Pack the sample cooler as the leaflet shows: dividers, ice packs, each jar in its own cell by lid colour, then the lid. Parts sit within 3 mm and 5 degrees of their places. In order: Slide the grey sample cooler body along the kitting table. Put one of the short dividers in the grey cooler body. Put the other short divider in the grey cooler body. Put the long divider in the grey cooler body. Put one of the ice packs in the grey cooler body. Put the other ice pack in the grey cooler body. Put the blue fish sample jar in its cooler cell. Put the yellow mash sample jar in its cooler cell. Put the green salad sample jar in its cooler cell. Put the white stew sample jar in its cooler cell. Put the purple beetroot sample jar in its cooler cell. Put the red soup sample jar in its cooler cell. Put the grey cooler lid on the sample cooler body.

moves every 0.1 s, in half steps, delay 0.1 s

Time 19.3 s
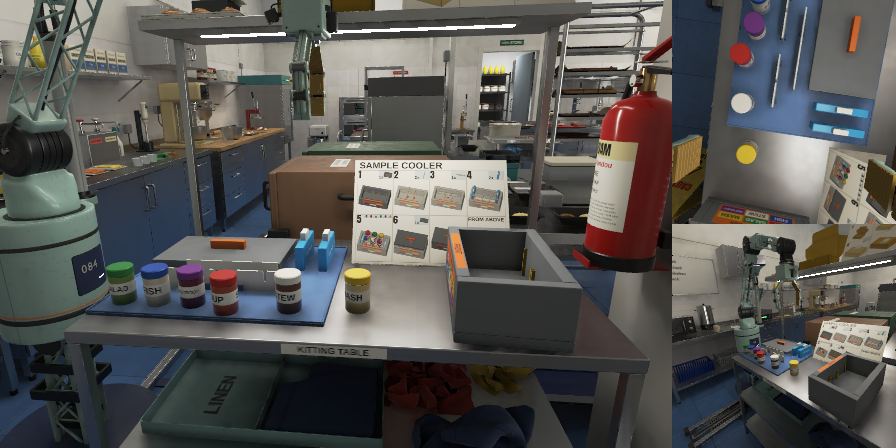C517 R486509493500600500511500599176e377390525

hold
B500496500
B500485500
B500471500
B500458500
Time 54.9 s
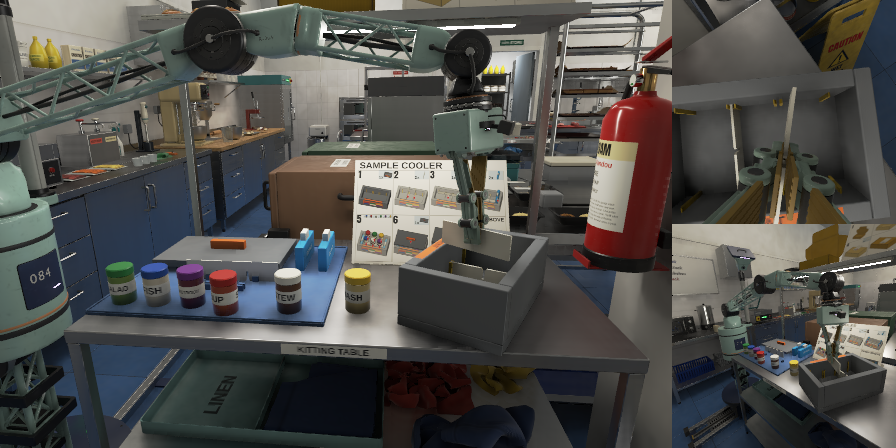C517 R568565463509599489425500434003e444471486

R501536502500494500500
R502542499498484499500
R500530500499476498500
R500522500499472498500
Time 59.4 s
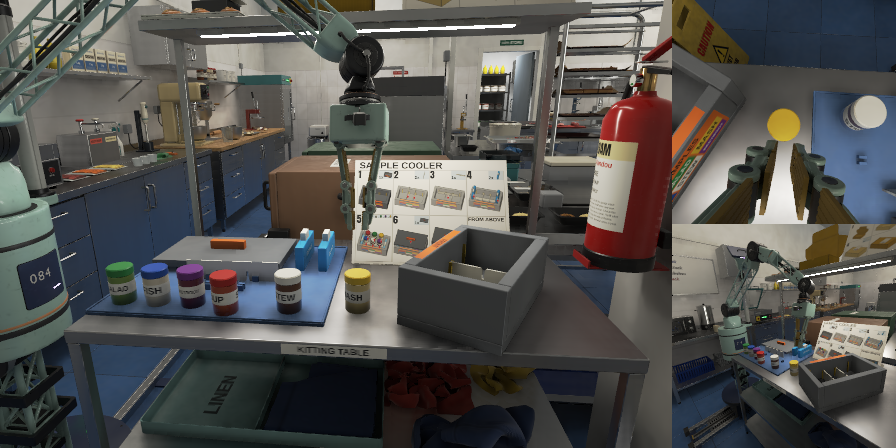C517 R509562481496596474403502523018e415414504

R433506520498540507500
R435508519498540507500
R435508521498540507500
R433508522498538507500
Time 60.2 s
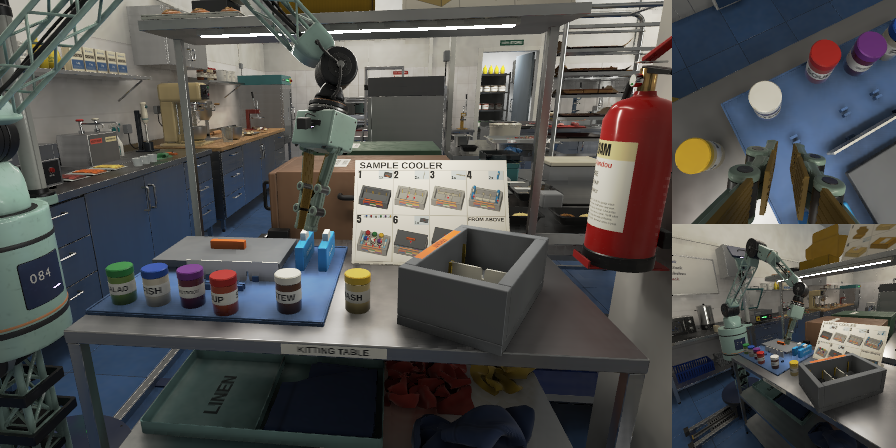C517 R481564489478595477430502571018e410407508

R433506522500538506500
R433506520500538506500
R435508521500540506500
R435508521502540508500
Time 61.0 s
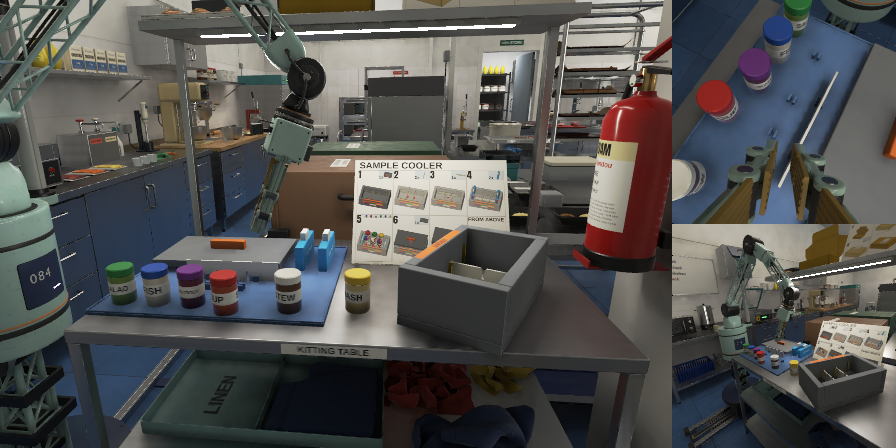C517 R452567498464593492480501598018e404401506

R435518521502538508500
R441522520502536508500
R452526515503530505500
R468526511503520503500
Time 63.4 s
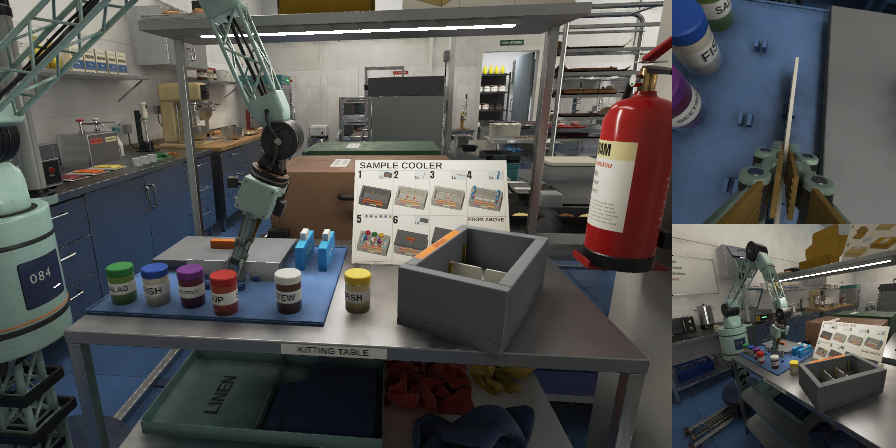C517 R436597503460591505512500599003e416415501

hold
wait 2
R506470498500502500500
R512442497500506500500
R523424494500512500500
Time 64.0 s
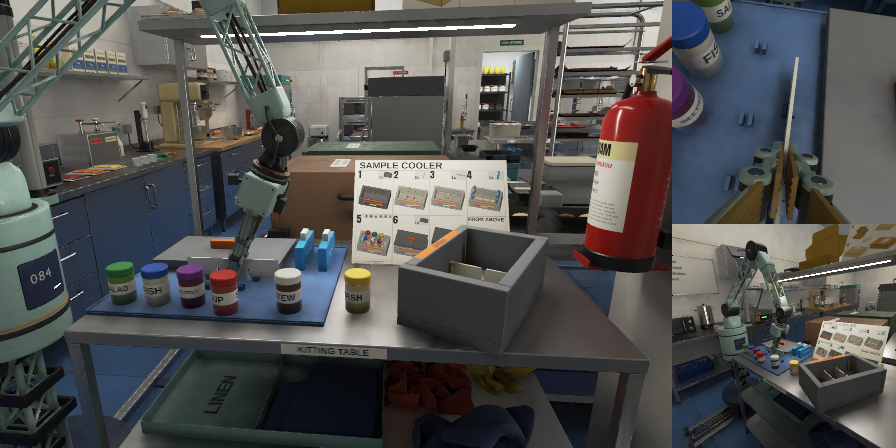C517 R436593503460591505513500599002e415413501

R539428490501516502500
R556434485501524504500
R568444484501530504500
R580456481502534501500
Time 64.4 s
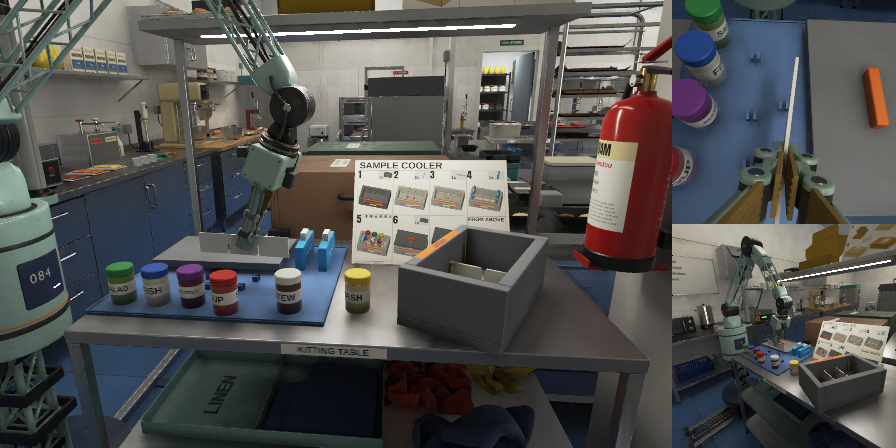C517 R446578501461592510527501596002e408406498

R586464480502538499500
R587474477502538499500
R587484477501538498500
R588488479501538498500
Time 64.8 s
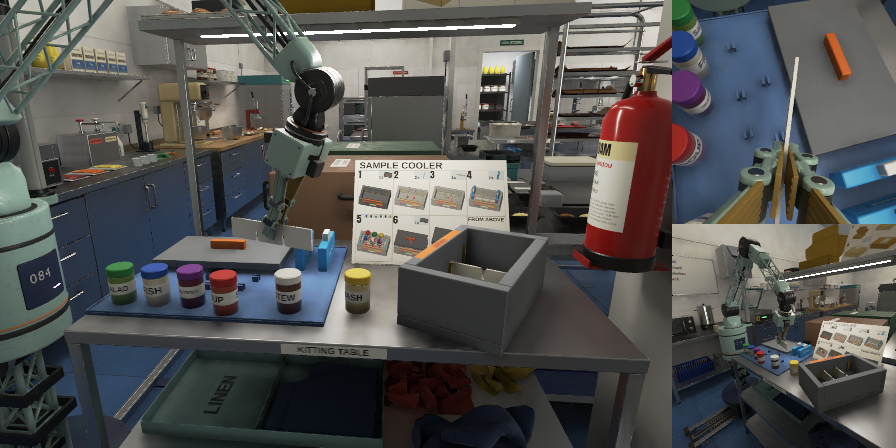C517 R463571496464591521551501586002e410409491

R588490479501540498500
R588492479501540498500
R590494479501538498500
R590494479501538496500
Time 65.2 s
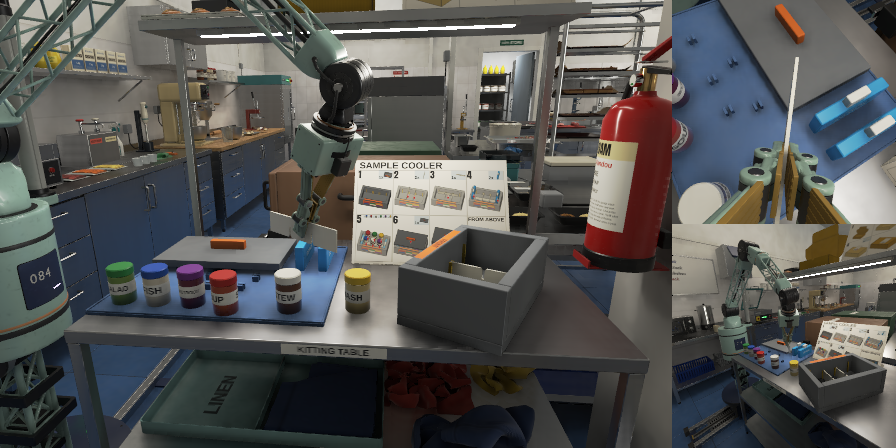C517 R482568492471591529573501568002e415416484

R590492479501540496500
R587492477501540496500
R589492477501540496500
R590494479501538496500
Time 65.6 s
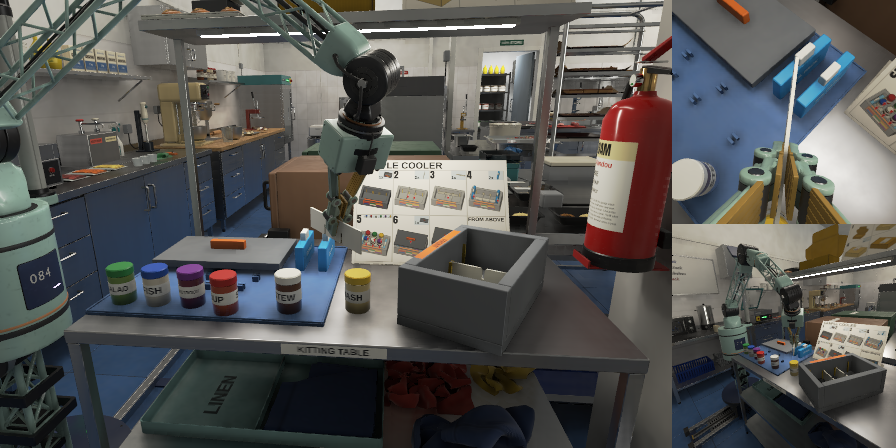C517 R500566487480591536589502546002e420424478

R590492479501540496500
R588492479499540496500
R590492479501540496500
R590492479501540496500
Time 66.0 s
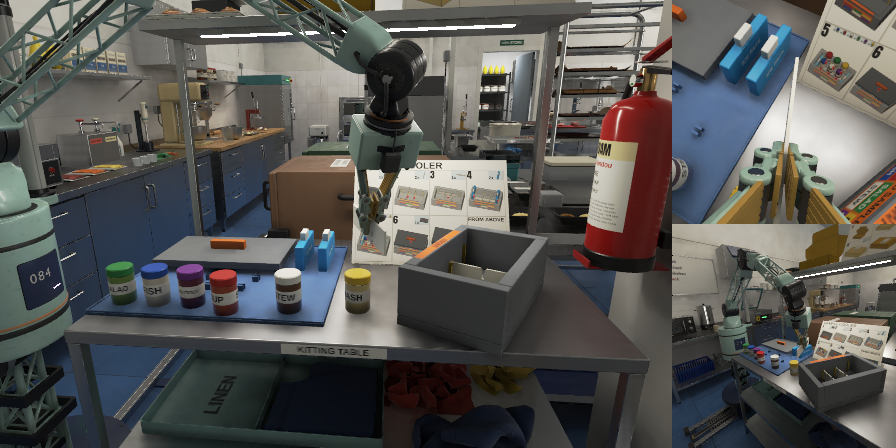C517 R519564482490591539598502520002e424432474

R589494477501540496500
R590494479500540494500
R590494481498540494500
R590492479499540496500
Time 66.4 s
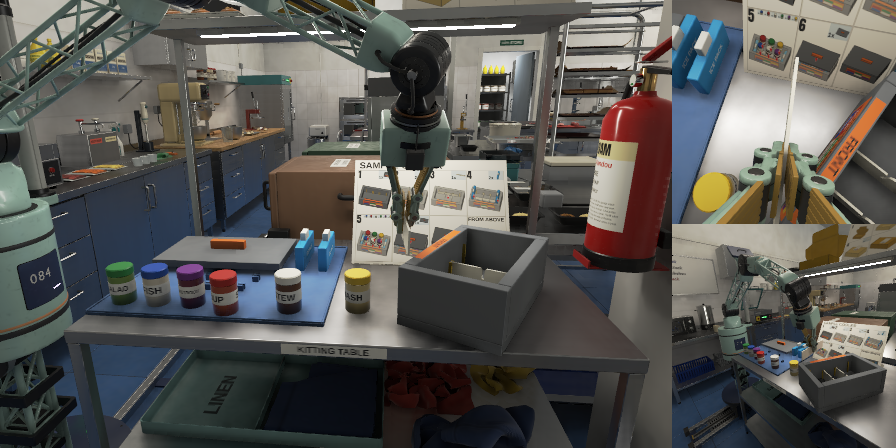C517 R537563478501591540600502492002e429441471

R591494478501540496500
R591498478500538494500
R591500478500540494500
R590504481500540494500
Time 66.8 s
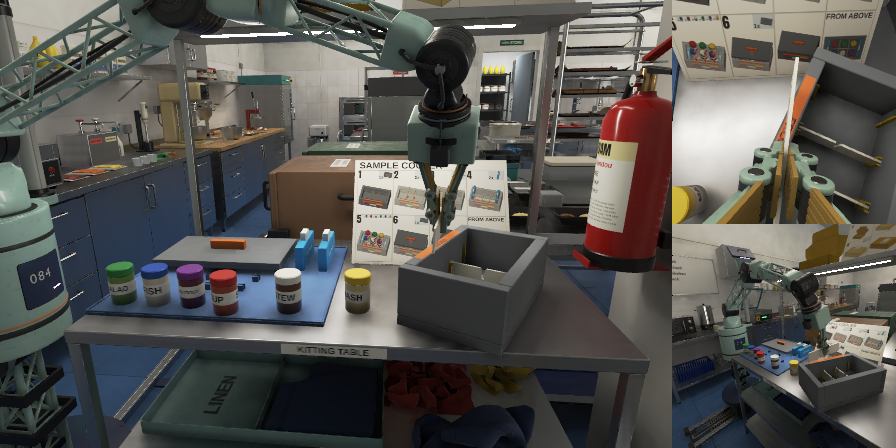C517 R556561473512592538594502466002e434453469

R584510480500536494500
R566520485498528494500
R547526490498520494500
R526518497500512494500
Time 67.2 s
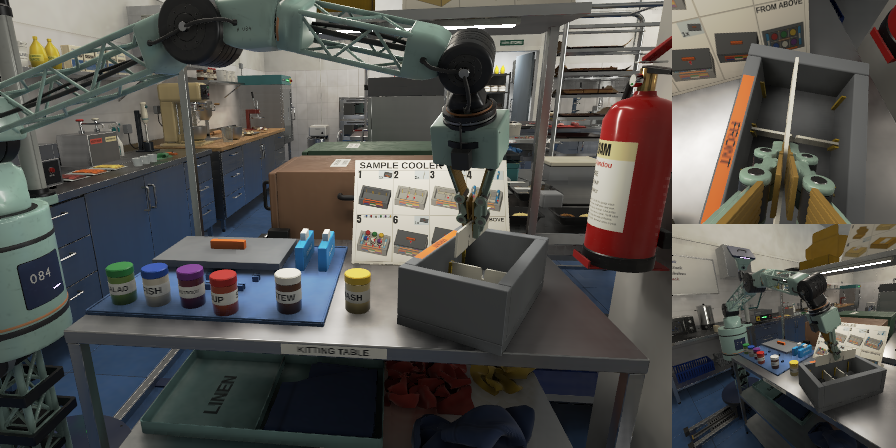C517 R571564469520592534584502445002e440468468

hold
hold
hold
hold
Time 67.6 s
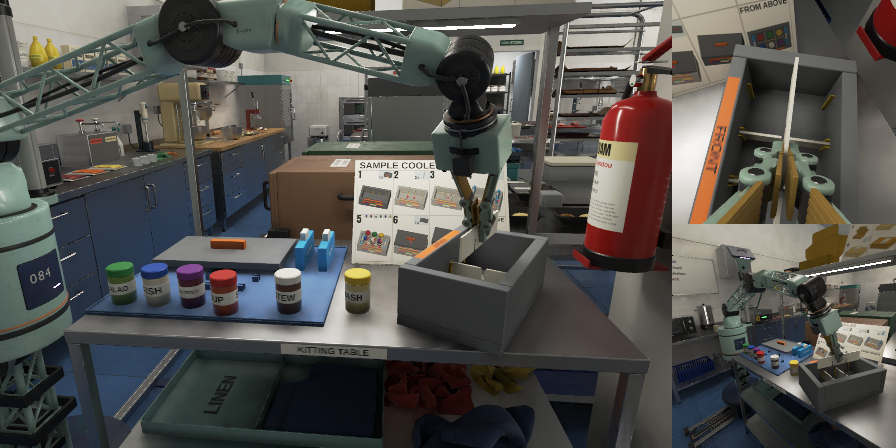C517 R573565469524591533582500442002e440468468

hold
R502522499
R504546499499500502500
R504564501
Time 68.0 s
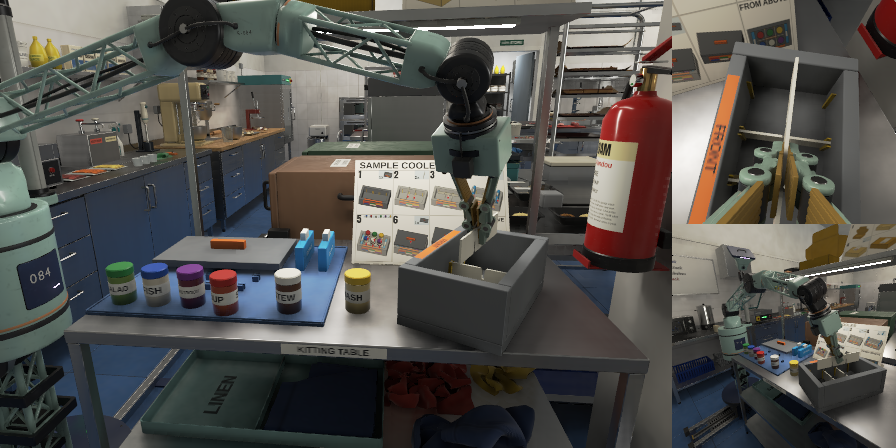C517 R573567468523591533582500442002e440469469

R502562501
R500550500
R500540500
R499530498499500498500
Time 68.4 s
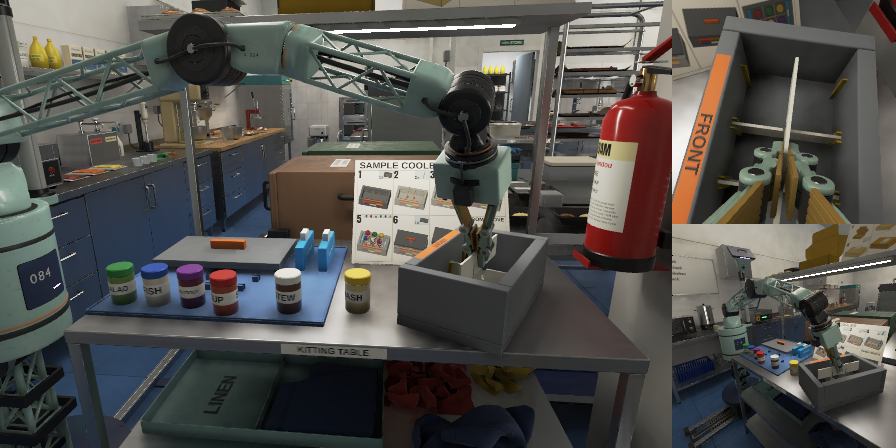C517 R573580469523592533582501442002e442477468

R499526498
R500528500
R501528502
R500528500
